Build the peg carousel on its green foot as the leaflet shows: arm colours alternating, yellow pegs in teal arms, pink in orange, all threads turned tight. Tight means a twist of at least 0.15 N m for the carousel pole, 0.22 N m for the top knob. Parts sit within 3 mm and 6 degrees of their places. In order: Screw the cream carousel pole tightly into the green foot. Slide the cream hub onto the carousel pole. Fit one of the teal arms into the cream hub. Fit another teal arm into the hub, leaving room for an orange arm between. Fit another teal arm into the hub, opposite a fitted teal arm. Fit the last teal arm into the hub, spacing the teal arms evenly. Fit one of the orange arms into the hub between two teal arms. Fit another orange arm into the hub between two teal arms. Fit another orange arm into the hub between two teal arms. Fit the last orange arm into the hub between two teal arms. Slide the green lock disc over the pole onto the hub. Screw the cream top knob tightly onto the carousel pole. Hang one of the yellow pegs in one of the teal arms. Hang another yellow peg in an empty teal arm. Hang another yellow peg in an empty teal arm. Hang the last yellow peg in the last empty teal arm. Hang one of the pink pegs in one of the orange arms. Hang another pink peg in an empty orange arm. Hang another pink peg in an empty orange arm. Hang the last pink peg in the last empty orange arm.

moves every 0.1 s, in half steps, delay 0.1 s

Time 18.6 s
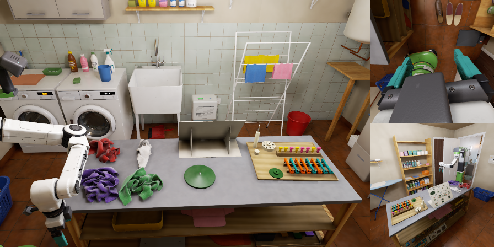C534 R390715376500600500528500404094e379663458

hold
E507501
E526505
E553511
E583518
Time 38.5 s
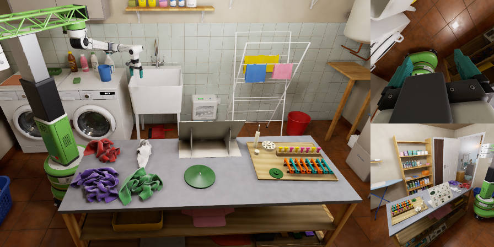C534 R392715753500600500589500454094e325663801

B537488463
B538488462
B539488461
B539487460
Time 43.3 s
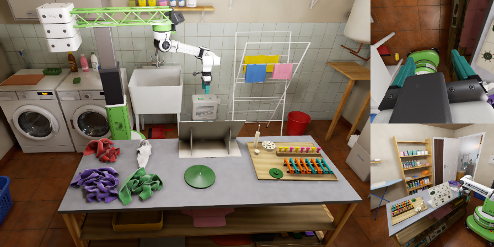C534 R538705668500600500521500402077e536658748

R468432568e479430568
R473442558501500502500e479438556
R479458542e482460538
R487472527e486480523
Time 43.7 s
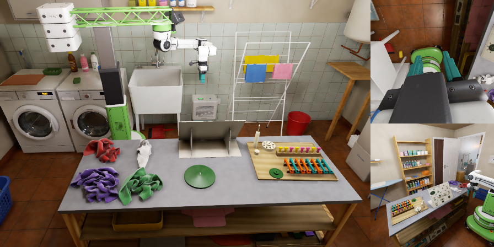C534 R532691681501600500521499402044e532643762

R494486513e493490512
hold
hold
hold
hold
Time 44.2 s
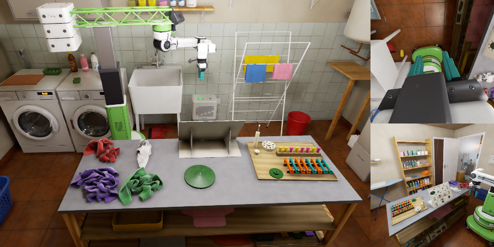C534 R530689684500600500521500402044e530640766

B502500499
B505500498
B507500498
B508500498
B510500497
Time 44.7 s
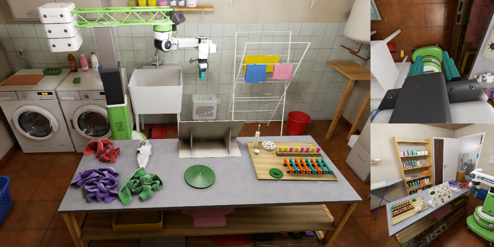C534 R532689684500600500521500402044e532640765

B513500496
B516500496
B517500496
B519500495
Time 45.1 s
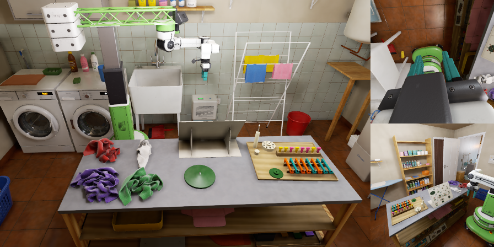C534 R538689683500600500520500402044e538640765

B521500494
B523500493
B525500493
B527500493
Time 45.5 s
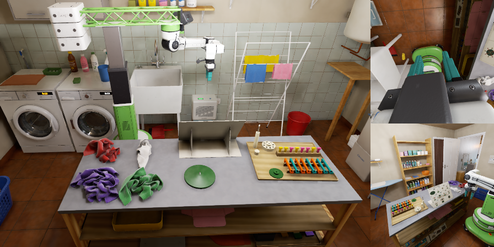C534 R547689682500600500518500402044e549640764

B528500492
B529500491
B531500491
B533500491
